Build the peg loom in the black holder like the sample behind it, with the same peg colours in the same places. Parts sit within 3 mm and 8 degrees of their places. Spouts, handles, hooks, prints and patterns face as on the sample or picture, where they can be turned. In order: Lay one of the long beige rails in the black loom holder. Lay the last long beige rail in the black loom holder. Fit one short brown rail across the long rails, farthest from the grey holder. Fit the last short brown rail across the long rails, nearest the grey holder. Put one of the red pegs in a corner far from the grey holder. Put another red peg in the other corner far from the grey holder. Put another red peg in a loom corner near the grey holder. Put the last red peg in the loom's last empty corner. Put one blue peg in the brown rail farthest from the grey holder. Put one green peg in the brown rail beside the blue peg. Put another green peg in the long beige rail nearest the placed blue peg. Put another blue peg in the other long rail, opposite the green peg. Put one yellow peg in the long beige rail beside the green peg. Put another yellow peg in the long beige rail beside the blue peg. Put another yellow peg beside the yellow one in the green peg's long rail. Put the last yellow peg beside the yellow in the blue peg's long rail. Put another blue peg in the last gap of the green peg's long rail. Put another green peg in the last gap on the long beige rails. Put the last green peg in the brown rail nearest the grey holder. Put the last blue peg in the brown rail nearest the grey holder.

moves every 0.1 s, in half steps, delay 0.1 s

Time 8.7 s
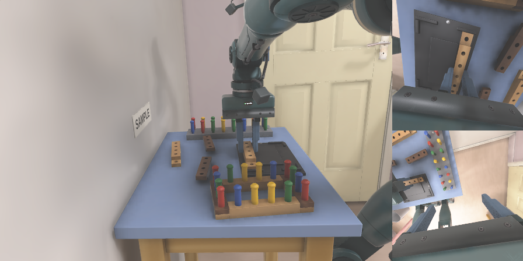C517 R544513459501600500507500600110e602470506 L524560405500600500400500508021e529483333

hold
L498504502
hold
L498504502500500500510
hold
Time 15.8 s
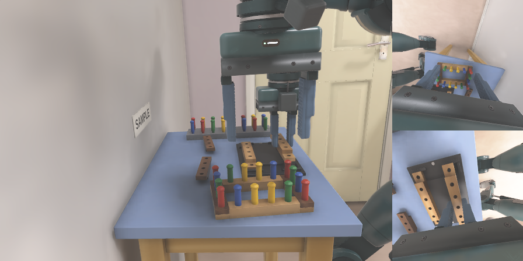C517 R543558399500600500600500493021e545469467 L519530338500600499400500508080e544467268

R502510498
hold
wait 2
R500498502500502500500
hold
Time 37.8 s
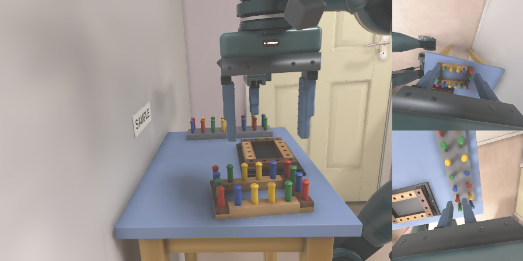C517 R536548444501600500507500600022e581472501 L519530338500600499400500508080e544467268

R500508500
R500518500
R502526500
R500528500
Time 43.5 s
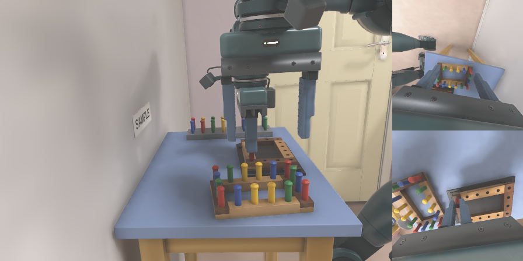C517 R523554386501600500507500600011e540473455 L519530338500600499400500508080e544467268

hold
R502512502
R502520502
R500518502
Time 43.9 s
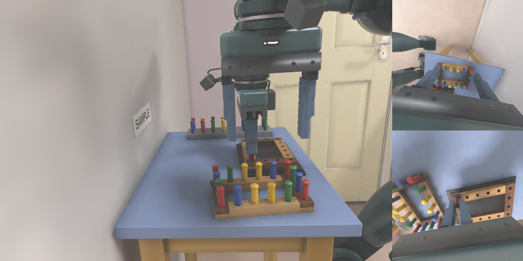C517 R523555386500600500507500600011e540474455 L519530338500600499400500508080e544467268

R502516502
hold
hold
R500508502
R500502502500500498510
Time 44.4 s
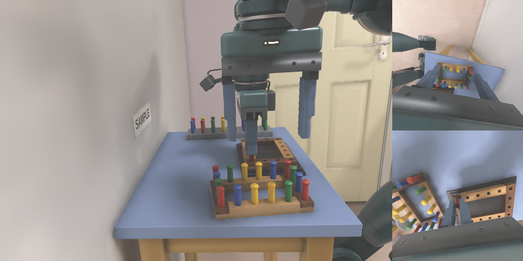C517 R523555386500600500507500600011e539474455 L519530338500600499400500508080e544467268

R500502502500500498505
R500500500500500500500
hold
R500496498
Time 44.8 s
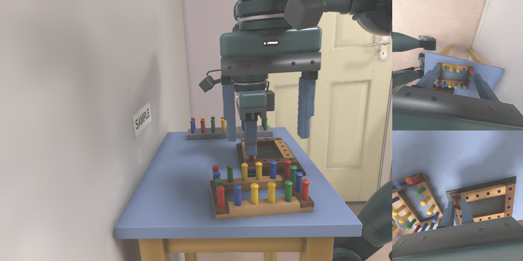C517 R523555386501600500507500600016e540474455 L519530338500600499400500508080e544467268

R500484500
R500470500
R500468502
R502472506
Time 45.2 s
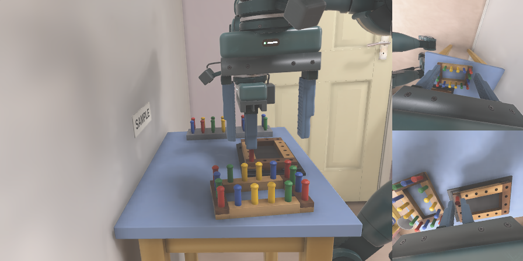C517 R523550386501600500507500600016e540472456 L519529338500600499400500508080e544467268

R502484524
R505496548500500500506
R507500575e532490564
R509500595e545488579
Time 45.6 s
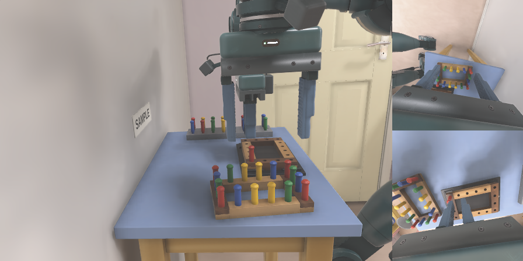C517 R524548394501600500507500600022e542470461 L519530338500600499400500508080e544467268

R511500603
R510500607
R512502607
R512502607
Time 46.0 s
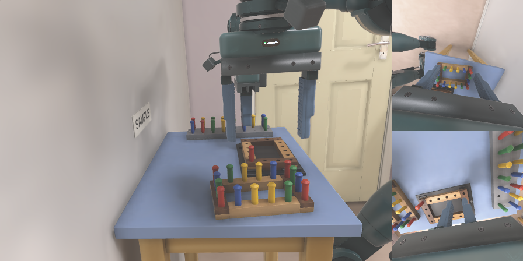C517 R526547417501600500507500600022e554469480 L519530338500600499400500508080e544467268

R510500607
R511500605e578502558
R511500601e573502545
R510500591
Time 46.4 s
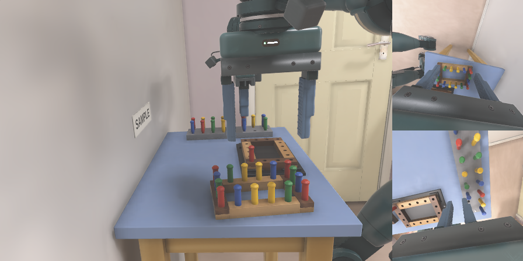C517 R528547440501600499507500600022e571470495 L519529338500600499400500508080e544467268

R507502569
R505508542
R501524520
R500538506
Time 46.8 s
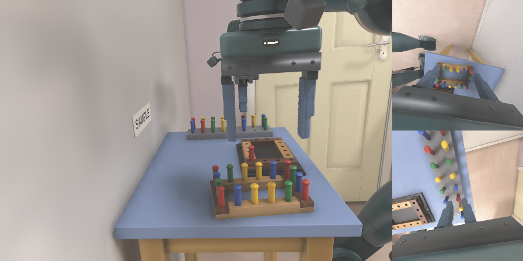C517 R529549453501600500507500600022e583472501 L519530338500600499400500508080e544467268

R500534500
R500522498
R500512498
hold
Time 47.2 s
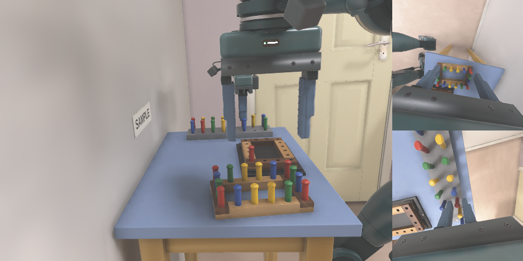C517 R529555453501600500507500600022e582475501 L519530338500600499400500508080e544467268

R500500500
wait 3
R500500500500500500478
hold
hold
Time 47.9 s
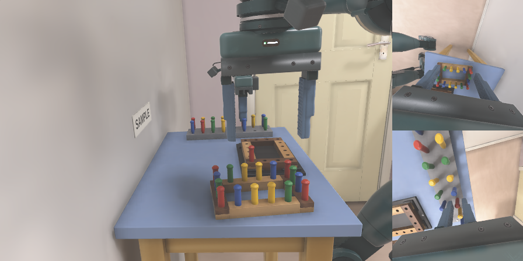C517 R529555453501600500507500600016e582475501 L519530338500600499400500508080e544467268

hold
hold
hold
R500492500
R500476500
